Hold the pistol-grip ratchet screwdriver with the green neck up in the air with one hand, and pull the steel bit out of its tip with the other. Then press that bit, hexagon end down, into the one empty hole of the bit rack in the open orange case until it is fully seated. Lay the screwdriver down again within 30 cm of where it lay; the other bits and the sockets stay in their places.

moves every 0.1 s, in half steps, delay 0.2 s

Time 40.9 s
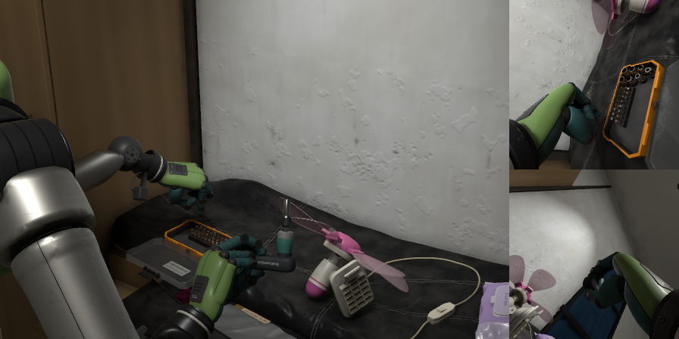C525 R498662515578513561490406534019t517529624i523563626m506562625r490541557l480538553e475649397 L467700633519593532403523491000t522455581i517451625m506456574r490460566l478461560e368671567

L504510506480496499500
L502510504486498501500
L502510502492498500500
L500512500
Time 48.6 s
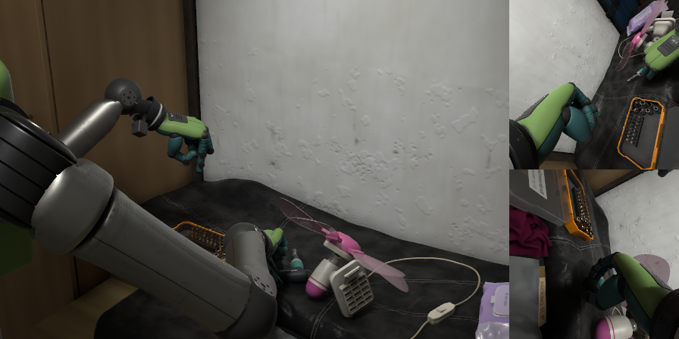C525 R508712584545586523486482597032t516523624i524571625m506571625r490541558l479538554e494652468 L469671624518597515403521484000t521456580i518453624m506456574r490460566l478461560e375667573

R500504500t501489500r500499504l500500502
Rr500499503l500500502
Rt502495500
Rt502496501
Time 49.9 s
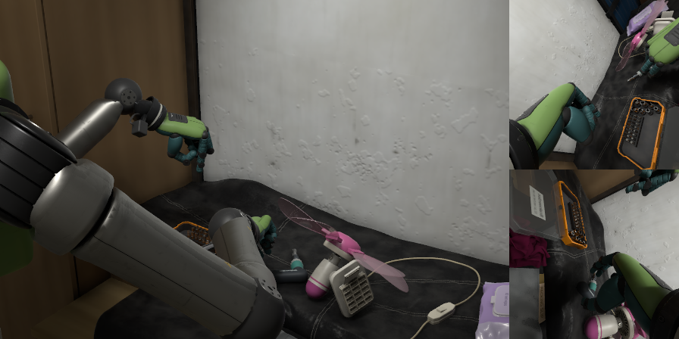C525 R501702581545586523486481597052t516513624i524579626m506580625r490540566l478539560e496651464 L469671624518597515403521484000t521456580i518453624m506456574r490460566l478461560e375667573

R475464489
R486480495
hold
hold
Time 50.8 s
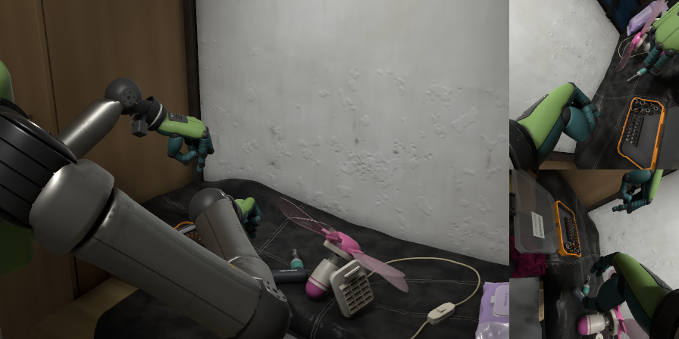C525 R494692578545586523486482597051t515514624i524579626m506580625r490540566l478539560e498650461 L469671624518597515403521484000t521456582i517451625m506456575r490460566l478461560e375667573

Lt496545514i505468495m499443527r498439540l493445539
Lt498527499r499449516l494438514
Lt499511498m500481501l498463497
Lr500487498l500483493
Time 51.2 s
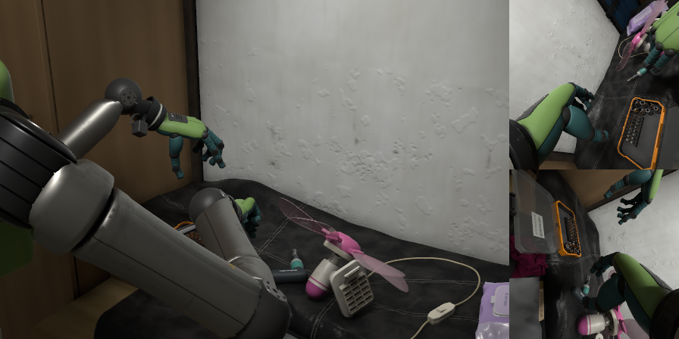C525 R494692578545586523486482597051t515514624i524579626m506580625r490540566l478539560e498650462 L469671624518597515403521484080t516501625i519401626m504412625r488423622l474438607e375667573

hold
hold
hold
Ll500499500
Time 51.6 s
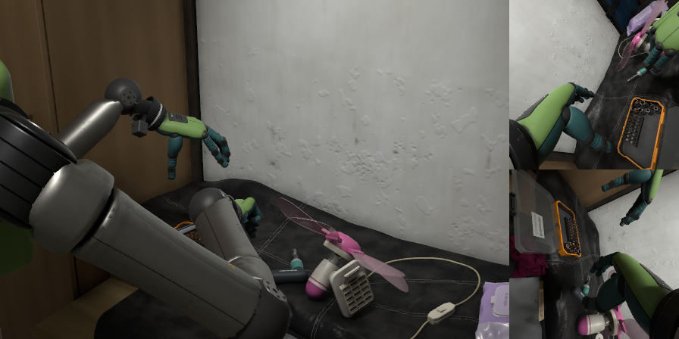C525 R494692578545586523486482597051t515514624i524579626m506580625r490540566l478539560e498650462 L469671624518597515403521484096t515512623i521399626m504394626r488395622l472397603e375667573

hold
hold
hold
hold
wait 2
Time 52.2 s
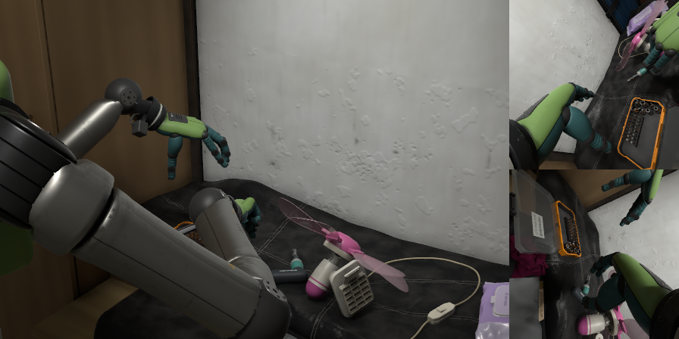C525 R494692578545586523486482597051t515514624i524579626m506580625r490540566l478539560e498650462 L469671624518597515403521484096t515512623i521399626m504394626r488393622l472395602e375667573

hold
hold
hold
hold
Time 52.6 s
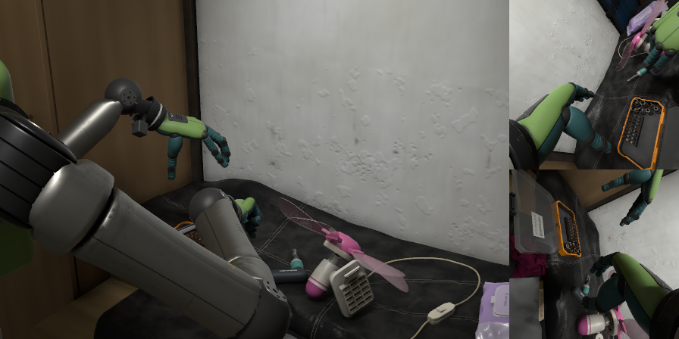C525 R494692578545586523486482597051t515514624i524579626m506580625r490540566l478539560e498650461 L469671624518597515403521484096t515512623i521399626m504394626r488393622l472395602e375667573

hold
hold
hold
hold
hold
hold
hold
hold
hold
hold
hold
hold
hold
hold
hold
hold
hold
hold
hold
hold
hold
hold
hold
hold
hold
hold
hold
hold
hold
hold
hold
hold
hold
hold
hold
hold
hold
hold
hold
hold
hold
hold
hold
hold
hold
hold
hold
hold
hold
hold
hold
hold
hold
hold
hold
hold
hold
hold
hold
hold
hold
hold
hold
hold
hold
hold
hold
hold
hold
hold
hold
hold
hold
hold
hold
hold
hold
Li500497499
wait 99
done
